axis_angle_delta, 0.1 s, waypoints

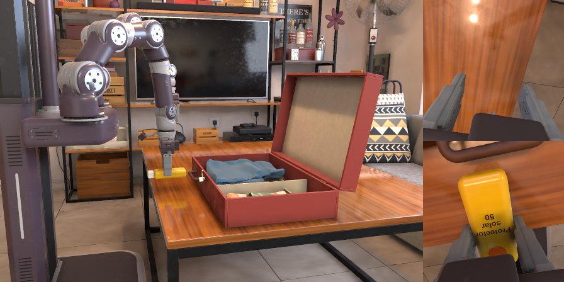R 320 27 70, 0 0 -100, -2 -100 0, 49. L 376 399 216, 0 -1 -100, -100 2 0, 70. Base. Camera 171 -1273 423, 24 95 -18, 97 -24 0

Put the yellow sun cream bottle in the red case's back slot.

right position: 0.6 -1.7 4.0; rotation: 0.00 0.00 -1.00 6.6; gripper: 4.0
base: 0.0 -0.1 0.0
